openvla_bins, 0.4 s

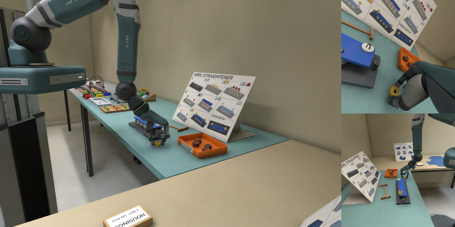R -49 112 858, 0 97 24, 100 -2 6, 13, tips 15 26 124, 15 63 126, 6 44 74. Base. Camera 331, 0 -97 -24

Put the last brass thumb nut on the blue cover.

128 122 127 128 128 128 0 128 132 127 128 124 127 128 128 125 128 128 128
